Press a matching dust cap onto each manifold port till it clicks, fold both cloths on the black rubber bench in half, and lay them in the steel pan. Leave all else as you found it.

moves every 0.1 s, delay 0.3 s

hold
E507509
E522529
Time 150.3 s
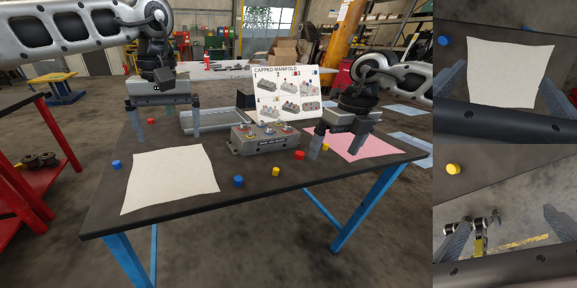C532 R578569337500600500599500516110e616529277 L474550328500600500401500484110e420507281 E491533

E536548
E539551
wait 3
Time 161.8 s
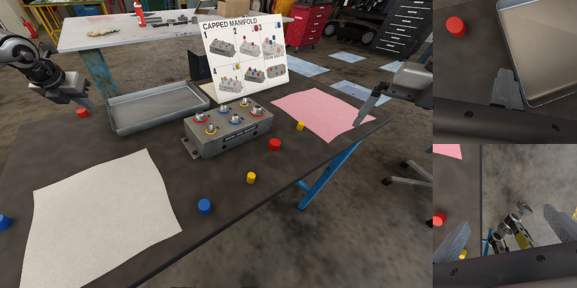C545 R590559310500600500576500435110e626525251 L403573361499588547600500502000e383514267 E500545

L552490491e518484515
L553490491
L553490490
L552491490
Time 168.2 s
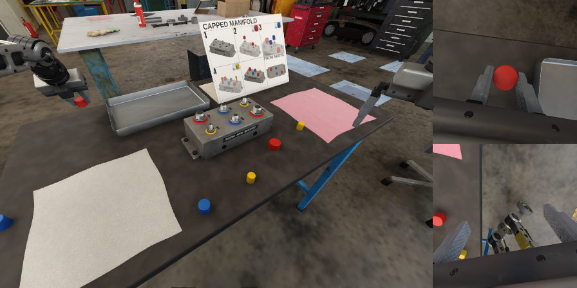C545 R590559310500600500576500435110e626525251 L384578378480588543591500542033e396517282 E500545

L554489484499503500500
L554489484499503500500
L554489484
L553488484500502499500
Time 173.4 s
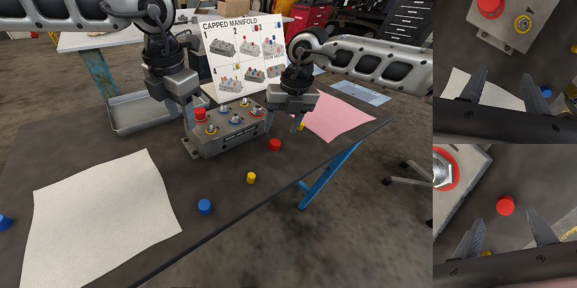C545 R545579338500600499600500492062e598528289 L479560324504600506565501424050e412503289 E500545

R500500500 L500497501
L500500500
hold
hold
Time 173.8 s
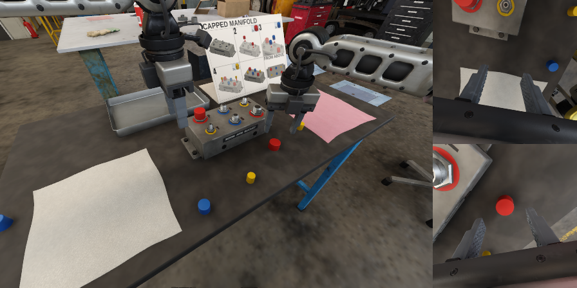C545 R545579338500600500600500491062e598528289 L479557322500600499549499413050e414502290 E500545

hold
R500510500
R500520500
R500526500
R500526501
R500524500
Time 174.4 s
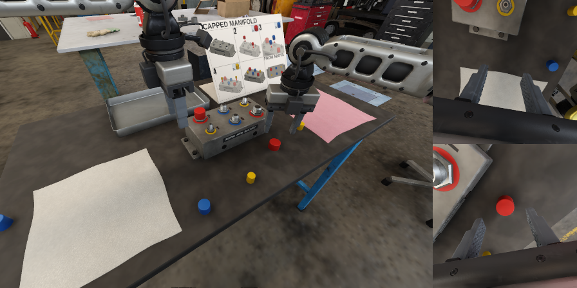C545 R545582338500600500600500491062e598529289 L479557322500600500550500413050e414502290 E500545

R500519500
R500511500
hold
hold
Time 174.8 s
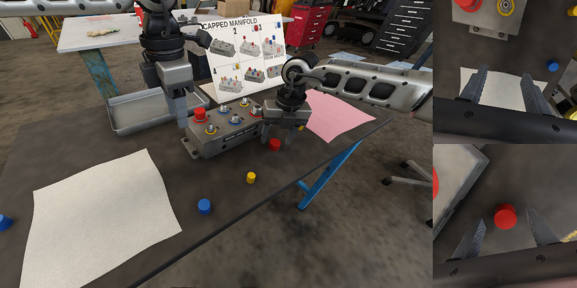C545 R545593338500600500600500491062e598534289 L479557322500600500550500413050e414502290 E500545

R500500500500500500460
R500500500500500500460
R500500500500500500460
R500500500500500500490
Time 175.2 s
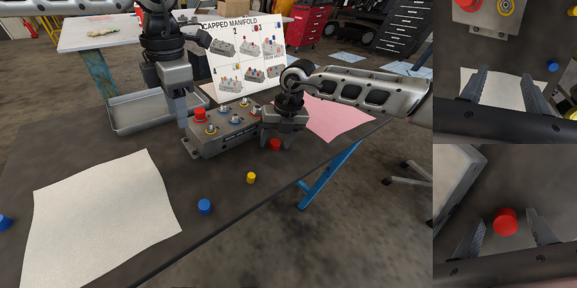C545 R545594338500600500600500491062e598534289 L479557322500600500550500413050e414502290 E500545

R500498500500500500490
R500489500500500500490
R500477500
R500465500
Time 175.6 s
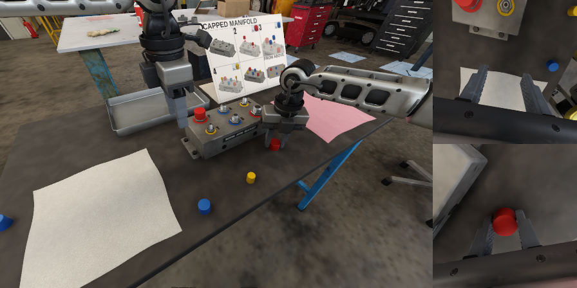C545 R545594338500600500600500491032e598534289 L479557322500600500550500413050e414502290 E500545

R500457501e498478501
R498453503
R495454507
R489463517
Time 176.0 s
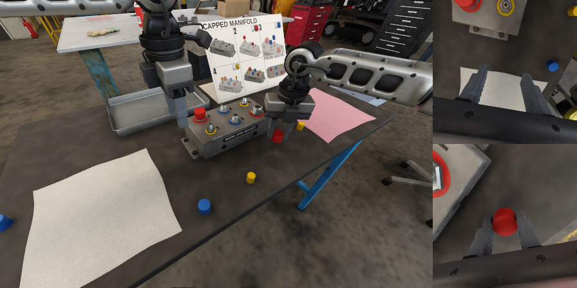C545 R545580338500600500600500491032e598528289 L479557322500600499550500413050e414502290 E500545

R483473527
R478487534
R477496537
R481502531
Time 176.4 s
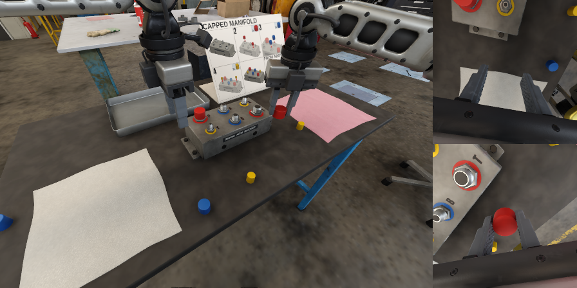C545 R541564345500600499600500491032e590520294 L479557322500600500550500413050e414502290 E500545

R486502522
R493502512
hold
hold
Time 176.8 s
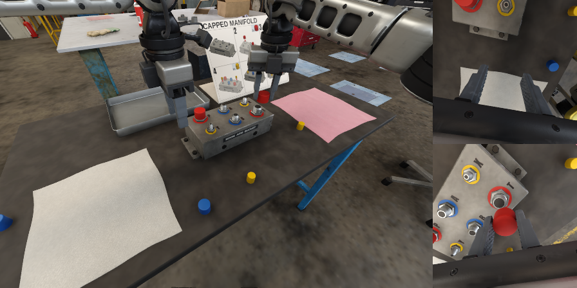C545 R534563357500600499600500491032e576519299 L479557322500600500550500413050e415502290 E500545

hold
R501511501
R501521502
R501524502
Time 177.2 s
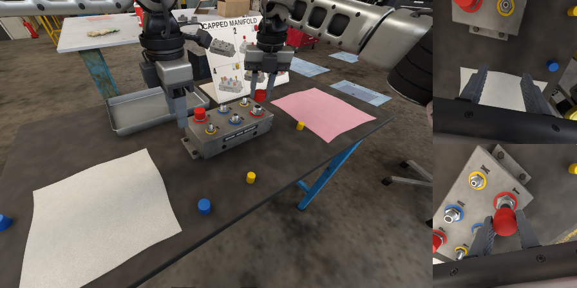C545 R532564359500600500600500491032e572519300 L479557322500600500550500413050e414502290 E500545

R500520501
R500517500
R500516500
R500510500
